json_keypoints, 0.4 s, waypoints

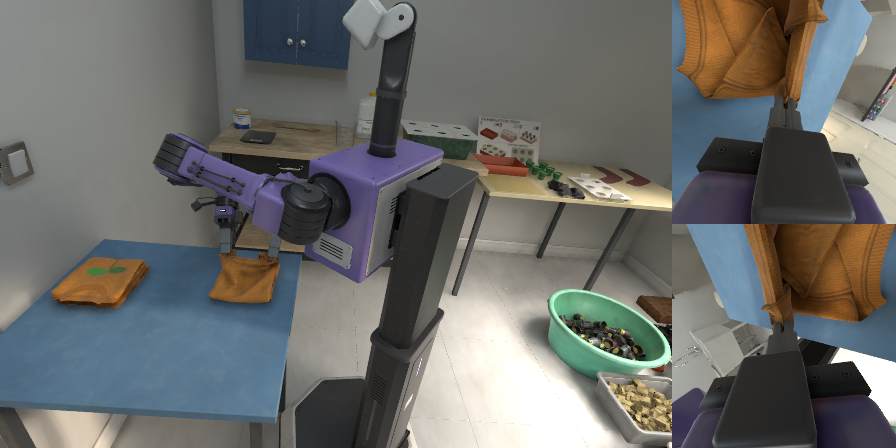R 305 96 898, -31 56 -77, 48 -61 -64, 2. L 415 179 898, -48 43 -76, -47 60 64, 4. Base. Camera -340 713 1507, 50 -72 -49, -79 -61 9
{"right": {"points": [342.5, 28.2, 990.5, 300.0, 102.3, 905.5, 310.7, 88.8, 891.4]}, "left": {"points": [473.2, 126.6, 989.4, 409.7, 185.9, 905.8, 421.0, 171.6, 890.5]}, "base": [0.0, 0.0, 0.000]}

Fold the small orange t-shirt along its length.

{"right": {"points": [366.2, -2.3, 949.2, 317.2, 79.7, 875.9, 325.6, 69.1, 861.2]}, "left": {"points": [496.1, 94.7, 949.0, 426.6, 162.9, 877.7, 437.2, 149.2, 858.9]}, "base": [0.0, 0.0, -0.001]}
